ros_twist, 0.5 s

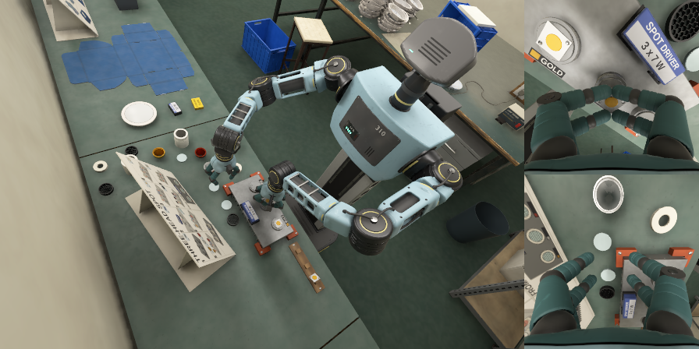R 525 -179 102, 1 1 -100, -100 -1 -1, 46, tips 19 -31 131, 19 31 131, -19 31 131, -19 -31 131. L 402 -25 58, 1 0 -100, 71 -71 1, 0, tips 19 7 109, 19 -8 109, -19 -9 109, -19 8 109. Base. Camera 783 243 944, -40 -36 -84, -85 49 19

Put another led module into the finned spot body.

right_twist: {linear: {x: 0.000, y: 0.000, z: 0.000}, angular: {x: 0.00, y: 0.00, z: 0.00}}
right_gripper: {position: 0.046}
right_thumb: {thumb_x: 0.000, thumb_y: 0.000, thumb_z: 0.000}
right_index: {index_x: 0.000, index_y: 0.000, index_z: 0.000}
right_middle: {middle_x: 0.000, middle_y: 0.000, middle_z: 0.000}
right_ring: {ring_x: 0.000, ring_y: 0.000, ring_z: 0.000}
left_twist: {linear: {x: 0.004, y: 0.008, z: -0.015}, angular: {x: 0.00, y: 0.00, z: 0.00}}
left_gripper: {position: 0.000}
left_thumb: {thumb_x: 0.000, thumb_y: 0.000, thumb_z: 0.000}
left_index: {index_x: 0.000, index_y: 0.000, index_z: 0.000}
left_middle: {middle_x: 0.000, middle_y: 0.000, middle_z: 0.000}
left_ring: {ring_x: 0.000, ring_y: 0.000, ring_z: 0.000}
cmd_vel: {linear: {x: 0.000, y: 0.000}, angular: {z: 0.000}}
